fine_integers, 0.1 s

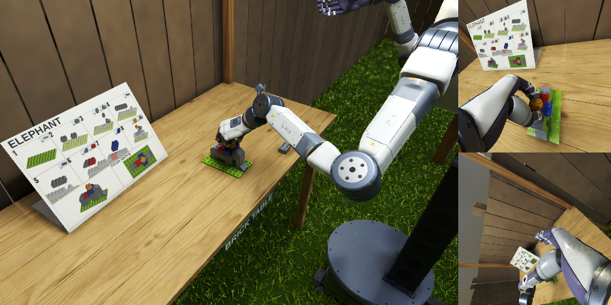R 498 -83 482, 16 98 7, 90 -12 -41, 96, tips 15 -12 123, 21 106 124, 4 106 125, -13 107 122, -28 104 102. L 528 425 109, 22 -22 -95, -75 -66 -3, 24, tips 15 -25 124, 23 -64 125, 6 -65 125, -10 -42 56, -22 -42 51. Base. Camera -49 1059 735, 53 -58 -62, -73 -68 0
49846,-8339,48207,-14081,-7527,-10438,9600,1494,-1204,12306,2112,10564,12424,394,10632,12532,-1255,10668,12163,-2815,10435,10223,52791,42543,10855,27345,-12373,4518,2408,1459,-2533,12412,2347,-6363,12537,641,-6520,12537,-1004,-4248,5596,-2183,-4181,5098,0,0,0

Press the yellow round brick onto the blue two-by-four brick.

49840,-8317,48207,-14081,-7529,-10438,9600,1492,-1200,12307,2112,10562,12425,393,10631,12533,-1256,10666,12164,-2816,10434,10224,52972,42181,10712,27332,-12378,4505,921,1668,-4868,11698,2149,-5067,12128,598,-5404,12111,-1013,-4309,5584,-2131,-4137,5138,1,0,-1
